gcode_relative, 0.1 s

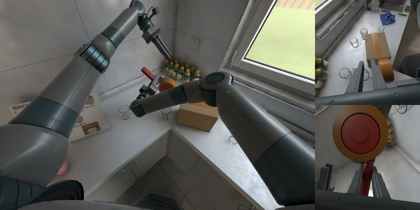R 734 157 292, 100 -9 0, 6 64 -77, 22. L 787 91 420, -7 -67 -74, -99 10 1, 19. Base. Head 12 46. Camera 140 18 695, 67 14 -72, 21 -98 0

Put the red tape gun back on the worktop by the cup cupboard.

T1 G91 G1 X-0.4 Y0.1 Z0.3 A0.0 B0.0 C0.0 S0.0
T2 G91 G1 X-0.3 Y0.1 Z0.3
M100 (base) -5.3 -1.8 1.6
